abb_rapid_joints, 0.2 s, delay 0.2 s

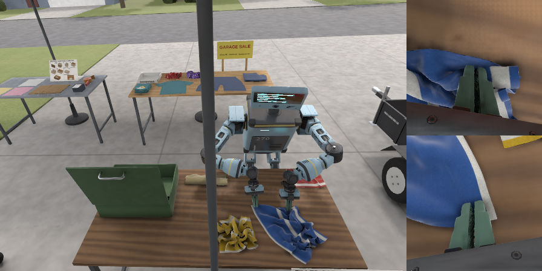R joints 94 40 -87 111 -138 72 -108, 544 -145 17, 49 9 -86, 10 -99 -5, 4. L joints 113 17 -106 89 -112 69 -101, 568 54 17, 31 1 -95, 1 100 2, 3. Torso joints 405. Base. Camera 1601 -368 1265, -83 -6 -56, -5 100 -5
T_ROB_R: MoveAbsJ [93.6,40.1,-86.5,111.0,-138.2,72.1,-108.2], vmax, fine, tool0;
T_ROB_R: g_MoveTo 3.8;
T_ROB_L: MoveAbsJ [112.9,17.3,-105.9,89.2,-112.5,69.2,-101.4], vmax, fine, tool0;
T_ROB_L: g_MoveTo 3.1;
Set_torso [405.3];
Set_base [0.0,0.0,0.0];

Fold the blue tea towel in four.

T_ROB_R: MoveAbsJ [93.6,40.1,-86.5,111.1,-138.2,72.2,-108.1], vmax, fine, tool0;
T_ROB_R: g_MoveTo 7.0;
T_ROB_L: MoveAbsJ [112.9,17.3,-105.9,89.3,-112.5,69.2,-101.4], vmax, fine, tool0;
T_ROB_L: g_MoveTo 6.6;
Set_base [-0.1,0.1,0.0];
